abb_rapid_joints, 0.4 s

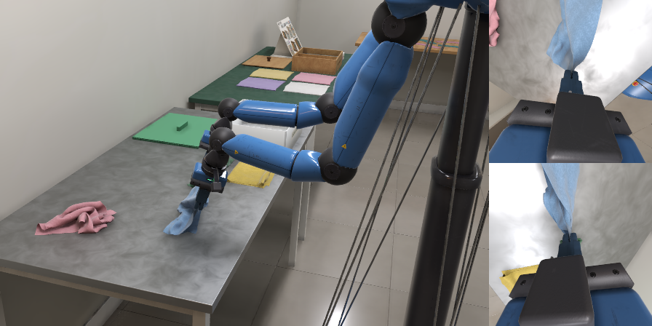R joints -11 23 69 1 -71 -97, 643 -108 911, 34 7 -94, 89 28 35, 2. L joints -9 10 87 1 -78 -64, 565 139 908, 32 -7 -94, -90 -31 -29, 2. Torso joints 804. Base. Camera 62 1422 1612, 26 -89 -38, -96 -29 4
T_ROB_R: MoveAbsJ [-10.7,23.1,68.5,0.5,-71.2,-96.6], vmax, fine, tool0;
T_ROB_R: g_MoveTo 2.4;
T_ROB_L: MoveAbsJ [-8.5,9.6,87.5,1.1,-77.7,-63.7], vmax, fine, tool0;
T_ROB_L: g_MoveTo 2.1;
Set_torso [803.9];
Set_base [0.0,0.0,0.0];

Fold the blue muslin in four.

T_ROB_R: MoveAbsJ [-10.7,18.0,83.6,0.8,-80.8,-93.8], vmax, fine, tool0;
T_ROB_R: g_MoveTo 5.6;
T_ROB_L: MoveAbsJ [-8.5,7.0,98.2,1.2,-83.5,-68.9], vmax, fine, tool0;
T_ROB_L: g_MoveTo 0.0;
Set_base [0.1,0.0,0.0];
